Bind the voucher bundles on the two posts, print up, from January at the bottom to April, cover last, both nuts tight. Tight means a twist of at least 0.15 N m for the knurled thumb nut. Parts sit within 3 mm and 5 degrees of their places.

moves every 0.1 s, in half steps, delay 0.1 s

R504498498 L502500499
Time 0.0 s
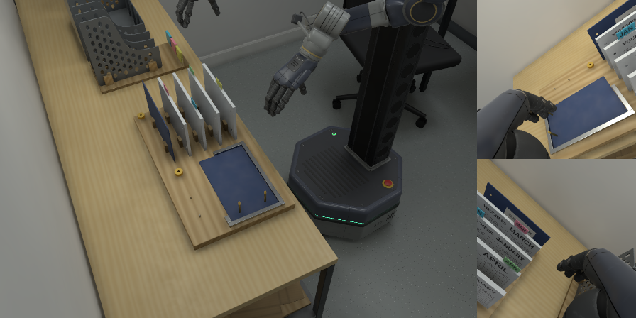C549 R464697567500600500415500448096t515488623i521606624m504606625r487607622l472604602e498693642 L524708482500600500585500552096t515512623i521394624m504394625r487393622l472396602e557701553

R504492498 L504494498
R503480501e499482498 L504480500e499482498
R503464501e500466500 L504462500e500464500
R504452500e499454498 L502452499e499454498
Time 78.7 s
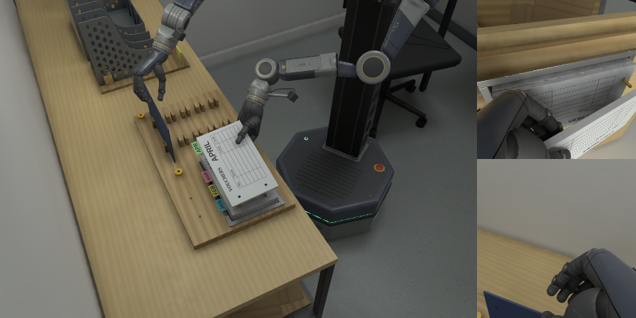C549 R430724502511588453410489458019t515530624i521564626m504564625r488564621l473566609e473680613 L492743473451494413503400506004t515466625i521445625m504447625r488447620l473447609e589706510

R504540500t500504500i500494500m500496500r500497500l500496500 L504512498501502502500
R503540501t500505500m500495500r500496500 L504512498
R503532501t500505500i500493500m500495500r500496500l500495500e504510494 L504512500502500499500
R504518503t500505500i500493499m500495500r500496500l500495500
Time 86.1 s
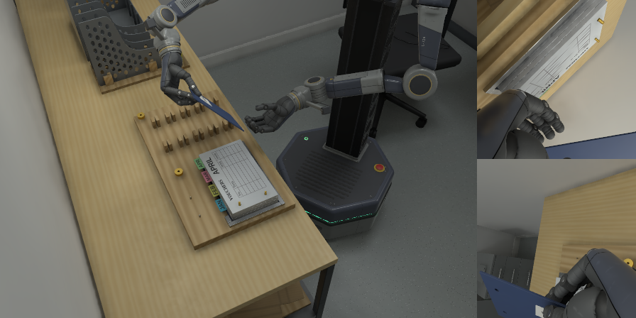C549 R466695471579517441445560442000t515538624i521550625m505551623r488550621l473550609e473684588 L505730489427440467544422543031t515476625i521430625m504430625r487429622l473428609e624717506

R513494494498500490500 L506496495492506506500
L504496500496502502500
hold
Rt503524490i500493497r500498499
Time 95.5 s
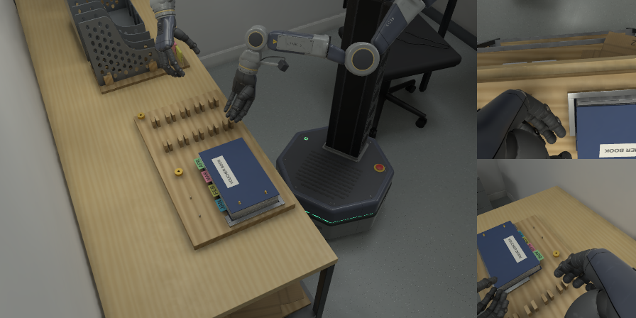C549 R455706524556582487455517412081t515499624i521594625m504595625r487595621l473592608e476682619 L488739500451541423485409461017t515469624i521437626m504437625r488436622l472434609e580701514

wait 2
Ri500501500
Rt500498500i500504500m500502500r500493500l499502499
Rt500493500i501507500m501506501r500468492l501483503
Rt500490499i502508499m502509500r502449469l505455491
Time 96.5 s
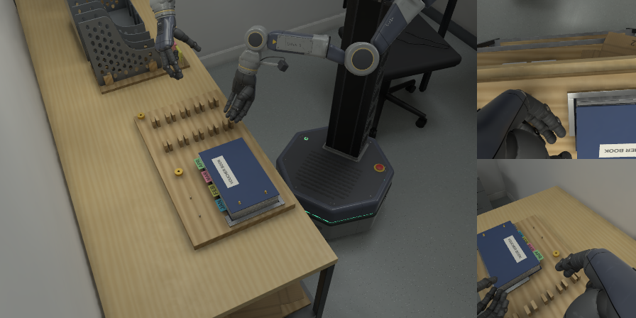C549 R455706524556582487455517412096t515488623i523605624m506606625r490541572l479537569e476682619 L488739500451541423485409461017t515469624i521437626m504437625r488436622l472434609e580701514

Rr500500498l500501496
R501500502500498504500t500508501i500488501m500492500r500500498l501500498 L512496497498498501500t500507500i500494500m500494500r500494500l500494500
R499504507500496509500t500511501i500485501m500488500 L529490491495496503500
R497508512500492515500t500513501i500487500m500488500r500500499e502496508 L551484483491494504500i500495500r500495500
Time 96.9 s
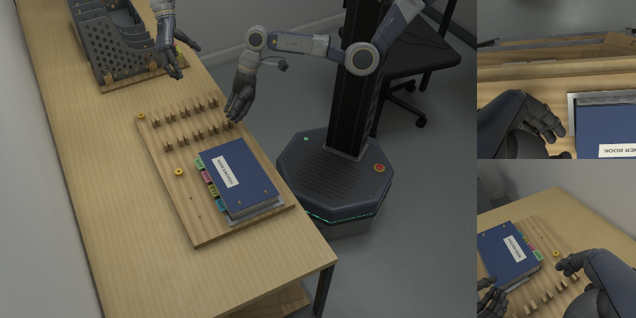C549 R455707524554583487455516412092t515493624i523598626m506601625r490540567l479539561e476682620 L490739499452540422486409462023t515472625i521434626m504434625r487433622l472431609e582702513

R495512518501486522500t500512500i500489500m500488500l500500499e501492511 L572476475487490506500
R493516519501484526500t500512500i500488500m500488500 L586472471485488507500
R492518521502484528500t500512500i500488500m500488500 L589472469485486505500
R493518523502482528500t500512500i500488500m500488500 L591472468483486506500
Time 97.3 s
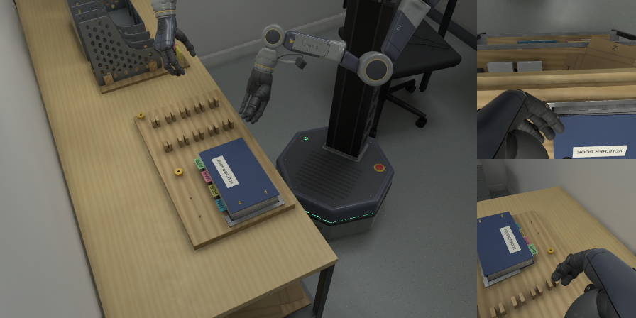C549 R452711528541591492462509408060t515508624i523582625m506585625r490540566l479539560e477681623 L506734494456531415492405470030t515476624i521431626m504431625r487430622l472428609e595710510

R492518521502482528500t500511500i500495500m500489500 L590472467483486506500
R492518521502484528500t500508500i500496500m500495500 L590472467483486506500
R492518521502484528500t500502500m500496500 L589472468483486506500
R491518524502484528500t500499500i500499500m500499500 L589472469483484506500
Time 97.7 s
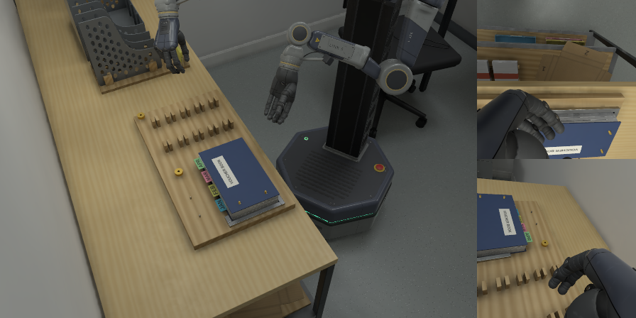C549 R449715533522598498473504404038t515520624i523573625m506574625r490540566l479539560e479683627 L525727486464518409499402481030t515476624i521431626m504431625r487430622l472428609e611718512

R493518523502482528500t500505499i500496499m500495499r500500499l500500499 L590472467483484506500
R496516520500484524500t500502500i500499500m500499500r500501500l501500500 L590472467485486505500
R495512513500490518500t500507499i500497500m500497499r500500499l500500499 L589472468485486505500
R498506510501494511500t500499500i501501500m500501500r500500501l500500501 L578476473485488507500
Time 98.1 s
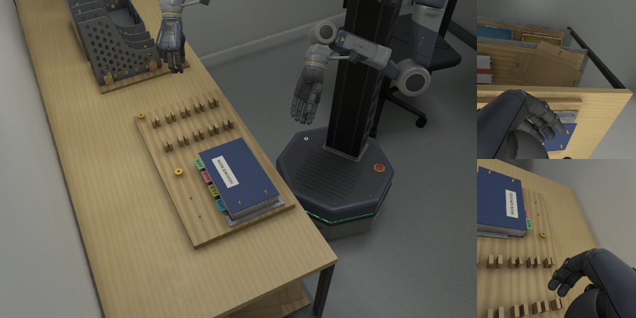C549 R447719537503600500484500401033t515523624i523571625m506571625r490540566l479539559e483686630 L545721479473506404504400493030t515476624i521431626m504431625r487430622l472428609e626723522

Re500494504 L559482479489490505500
Ri500502500 L536488488492494502500e521506532
L517494494e509502509
hold
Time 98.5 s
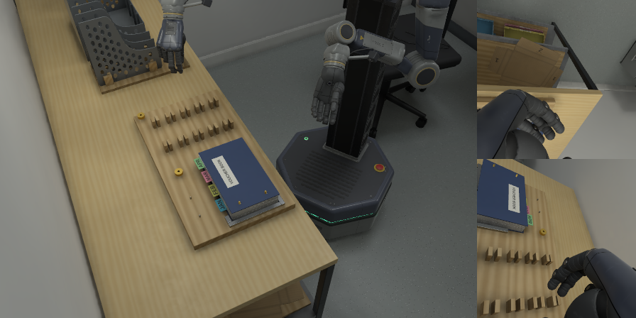C549 R446720538500600500486500401034t515522624i524571625m506571625r490540567l479539560e483685631 L556717475479498402507400500030t515476624i521431626m504431625r487430622l472428609e632725531

hold
hold
hold
L503500501
L503502501
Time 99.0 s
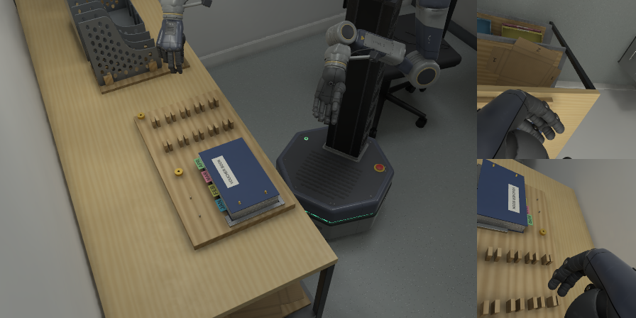C549 R446720538500600500486500401035t515522624i523572625m506571625r490540567l479539560e483685631 L556717475479498402507400500030t515476624i521431626m504431625r487430622l472428609e632725531

L503504501
hold
hold
hold
L495508485502504499500
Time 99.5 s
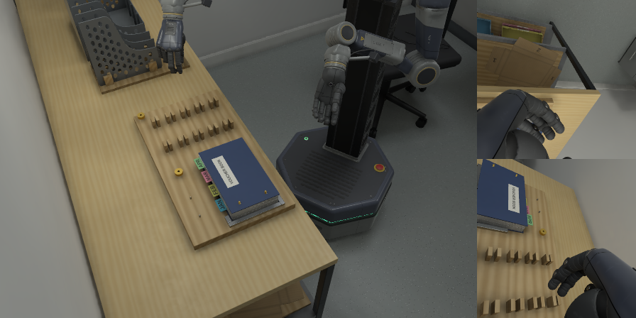C549 R446720538500600500486500401035t515522624i523572625m506571625r490540567l479539560e483685631 L556717475479498402507400500030t515476624i521431626m504431625r487430622l472428609e632725532

L486520465505508496500
L476532443505512491500
L469542428506518489500
L465546421507520488500
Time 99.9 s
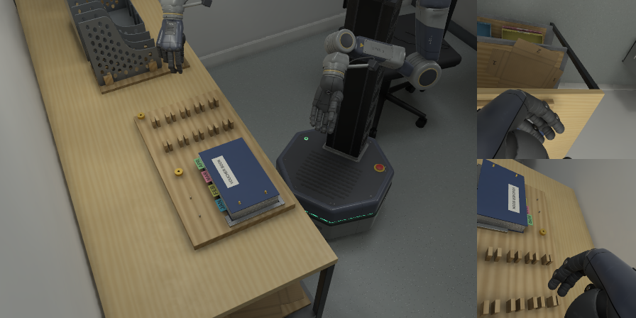C549 R446720538500600500486500401035t515522624i523572625m506571625r490540567l479539560e483685631 L551723466472502404502400497030t515476624i521431626m504431625r487430622l472428609e631724525

L465546421507520488500
L464546422507520486500
L464548422507520486500
L463548420507522488500
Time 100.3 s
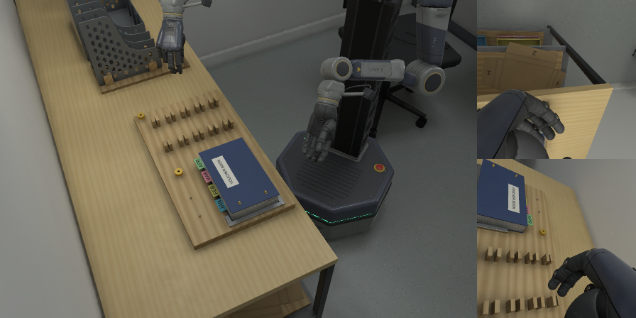C549 R446720538500600500486500401035t515522624i523572625m506571625r490540567l479539560e483685631 L543734448459510409491401493030t515476624i521431626m504431625r487430622l472428609e628720511

L464546422507522488500
L466544427506520489500
L468538440507516490500
L474528464504510494500
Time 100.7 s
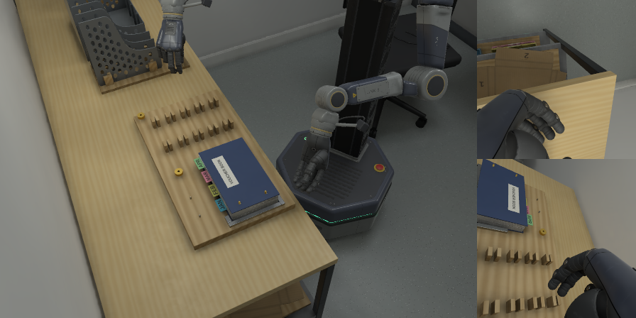C549 R446720538500600500486500401035t515522624i523572625m506571625r490540567l479539560e483685631 L534744432448518416481402490030t515476624i521431626m504431625r487430622l472428609e623713499

L481516487501506497500
L485512500
L486510502
L488508503
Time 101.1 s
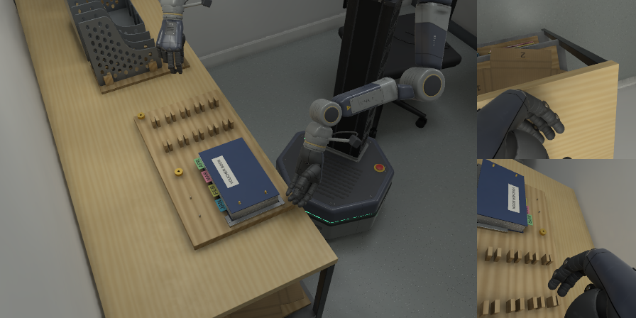C549 R446720538500600500486500401035t515522624i523572625m506571625r490540567l479539560e483685631 L529749429446520419479403490030t515476624i521431626m504431625r487430622l472428609e619711497

L491504504
L495502503
L496500502
L498500501
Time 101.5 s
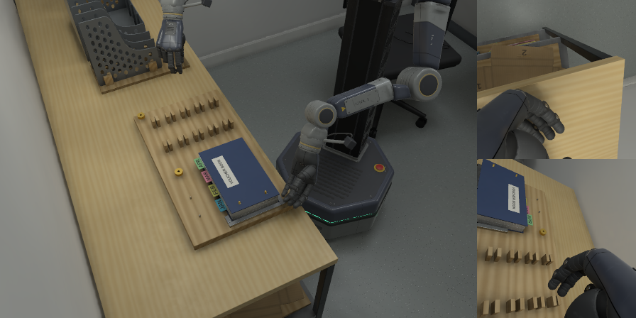C549 R446720538500600500486500401035t515522624i523572625m506571625r490540567l479539560e483685631 L527750429446521419479403490030t515476624i521431626m504431625r487430622l472428609e617710496

L499498503
L499498503
L503498501
L511498499
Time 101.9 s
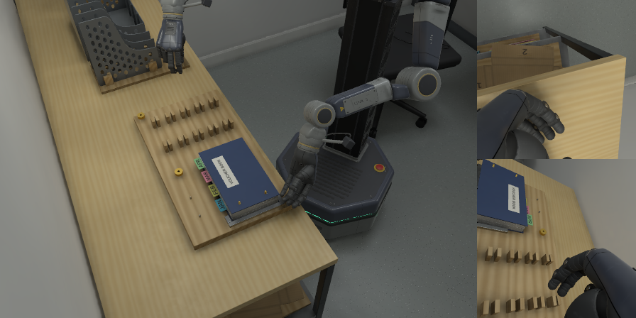C549 R446720538500600500486500401035t515522624i523572625m506571625r490540567l479539560e483685631 L526750429446521419479403490030t515476624i521431626m504431625r487430622l472428609e617710496

L519496498
L522496496
L521496497
L514496498
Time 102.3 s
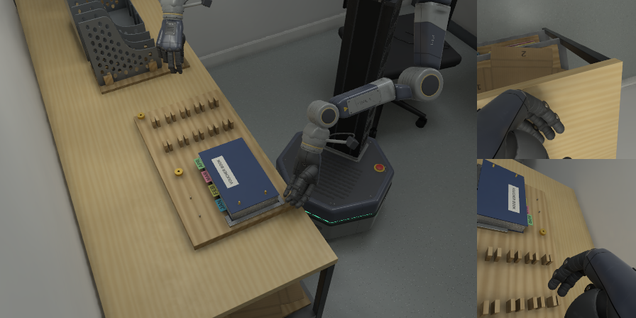C549 R446720538500600500486500401035t515522624i523572625m506571625r490540567l479539560e483685631 L530749429445521419479403490030t515476624i521431626m504431625r487430622l472428609e620711497

hold
hold
hold
L509490515499496503500
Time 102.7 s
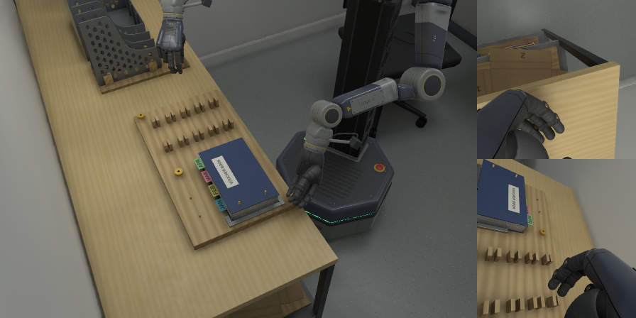C549 R446720538500600500486500401035t515522624i523572625m506571625r490540567l479539560e483685631 L531749428445521419479403490030t515476624i521431626m504431625r487430622l472428609e620711497

L520478533498492505500
L531468552497488508500
L537458565493484510500
L540452572494482511500
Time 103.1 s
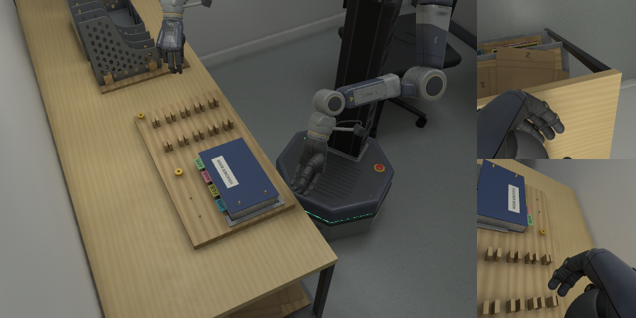C549 R446720538500600500486500401035t515522624i523572625m506571625r490540567l479539560e483685631 L536742438451516414485402490030t515476624i521431626m504431625r487430622l472428609e625716505

L539452574494482511500
L539452574493482512500
L540452572493482512500
L540450572493482512500
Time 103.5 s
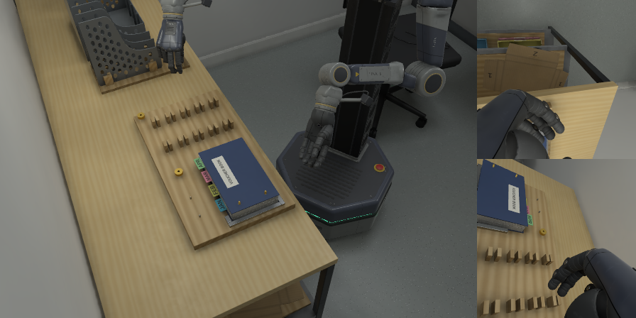C549 R446720538500600500486500401035t515522624i523572625m506571625r490540567l479539560e483685631 L545731454462508408495400493030t515476624i521431626m504431625r487430622l472428609e630722518

L541450574493480512500
L541452574493480512500
L537456569494482511500
L530464554495486509500
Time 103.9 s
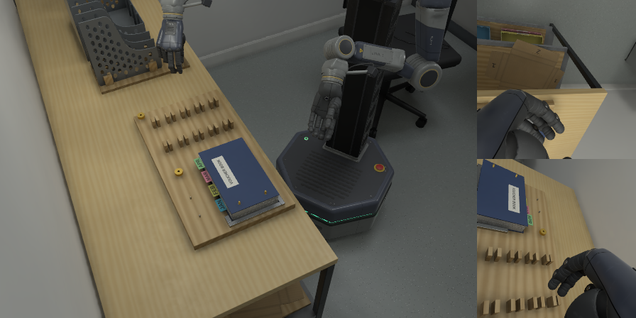C549 R446720538500600500486500401035t515522624i523572625m506571625r490540567l479539560e483685631 L553721470475501403504400498030t515476624i521431626m504431625r487430622l472428609e631725529

L522474538496490506500
L514488520
L505498506498498501500
hold
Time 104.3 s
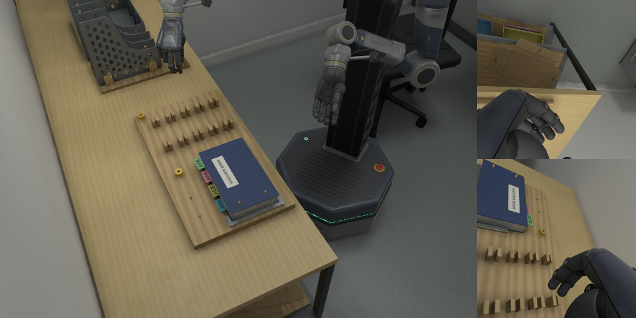C549 R446720538500600500486500401035t515522624i523572625m506571625r490540567l479539560e483685631 L556717475479499402507400500030t515476624i521431626m504431625r487430622l472428609e632725532

hold
hold
L503498501
B503501504
B512503516
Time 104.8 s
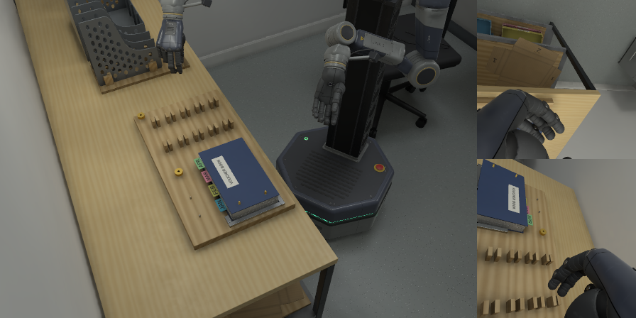C549 R446720538500600500486500401035t515522624i523572625m506571625r490540567l479539560e482685630 L556717475480498402507400500030t515476624i521431626m504431625r487430622l472428609e632725531

B524505532
B535508547
B544511559
B549513565
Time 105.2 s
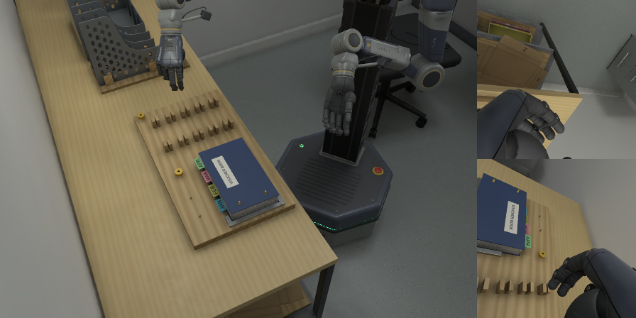C549 R449720505500600499500499400035t515522624i523572625m506571625r490540567l479539560e473685601 L567717457493498400507400501030t515476624i521431626m504431625r487430622l472428609e634725523

B549513566
B545512563
B539510555
B531508542
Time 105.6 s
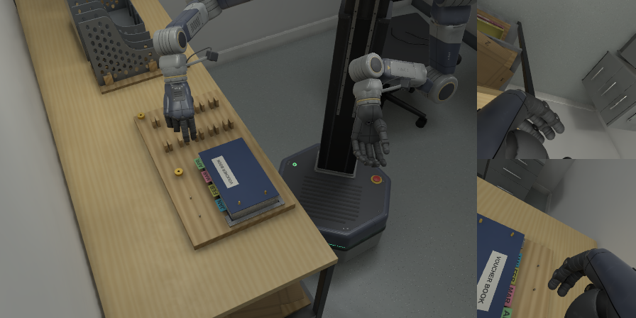C549 R462720458500600500519500402035t515522624i523572625m506571625r490540567l479539560e467685558 L587718433512499401507400502030t515476624i521431626m504431625r487430622l472428609e640725512

B519505526
B507502510
hold
hold
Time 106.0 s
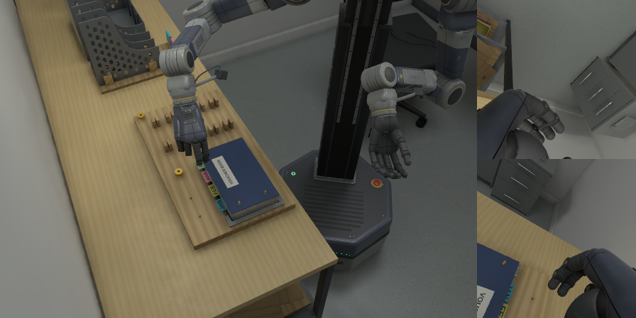C549 R467720447500600500523500403035t515522624i523572625m506571625r490540567l479539560e467685548 L592717429516498401507400503030t515476624i521431626m504431625r487430622l472428609e642725509

hold
hold
hold
hold
